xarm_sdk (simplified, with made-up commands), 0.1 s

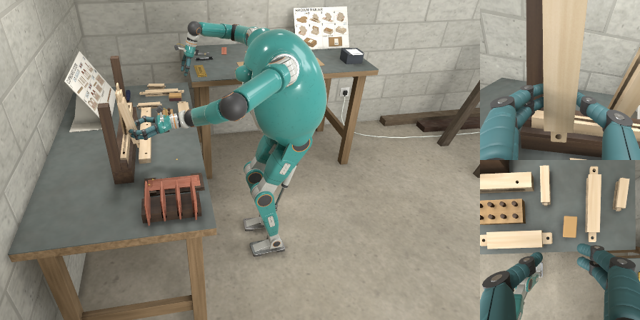R 395 -403 939, 28 0 -96, 2 -100 0, 52, tips 0 -35 145, 12 34 146, -12 34 147. L 640 238 966, 99 0 -11, 1 -99 11, 38, tips 0 28 144, 12 -28 146, -12 -28 146. Base. Camera 484 1562 1703, -16 -80 -57, -98 19 1
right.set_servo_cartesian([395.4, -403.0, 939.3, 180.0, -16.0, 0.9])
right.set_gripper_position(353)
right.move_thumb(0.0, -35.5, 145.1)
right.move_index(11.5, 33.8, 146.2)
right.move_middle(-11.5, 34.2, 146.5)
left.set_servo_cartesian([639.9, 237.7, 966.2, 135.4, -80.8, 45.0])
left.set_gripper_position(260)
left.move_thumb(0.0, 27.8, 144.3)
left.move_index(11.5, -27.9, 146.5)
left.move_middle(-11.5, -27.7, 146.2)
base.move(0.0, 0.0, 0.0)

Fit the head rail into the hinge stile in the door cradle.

right.set_servo_cartesian([395.5, -403.0, 940.3, 180.0, -16.1, 0.9])
right.set_gripper_position(356)
right.move_thumb(0.0, -36.2, 145.1)
right.move_index(11.5, 34.7, 146.3)
right.move_middle(-11.5, 34.0, 146.5)
left.set_servo_cartesian([664.8, 249.0, 975.2, 153.7, -89.0, 26.3])
left.set_gripper_position(162)
left.move_thumb(0.0, 1.2, 134.3)
left.move_index(11.5, -5.0, 139.4)
left.move_middle(-11.5, -4.8, 139.2)
